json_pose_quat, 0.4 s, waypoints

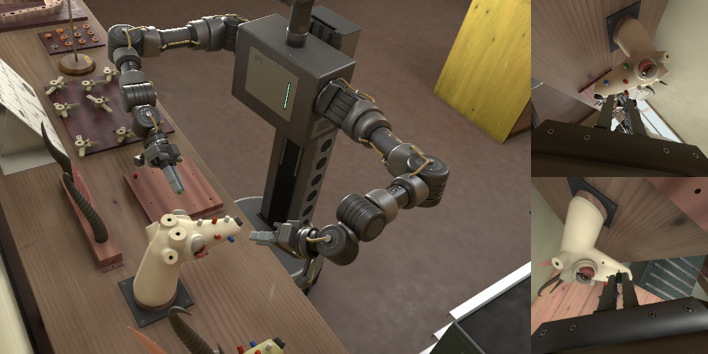R 577 125 177, 12 89 -43, -76 -20 -62, 10. L 564 418 241, 26 -82 -51, 61 -27 74, 19. Base. Camera 1165 901 1162, -56 -46 -68, -72 68 13
{"right": {"position": [0.577, 0.125, 0.177], "rotation": [0.503, -0.754, 0.383, 0.178], "gripper": 0.010}, "left": {"position": [0.564, 0.418, 0.241], "rotation": [0.492, 0.794, 0.352, -0.056], "gripper": 0.019}, "base": [0.000, 0.000, 0.000]}

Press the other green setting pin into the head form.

{"right": {"position": [0.603, 0.190, 0.160], "rotation": [0.660, -0.654, 0.323, 0.181], "gripper": 0.000}, "left": {"position": [0.564, 0.419, 0.240]}}
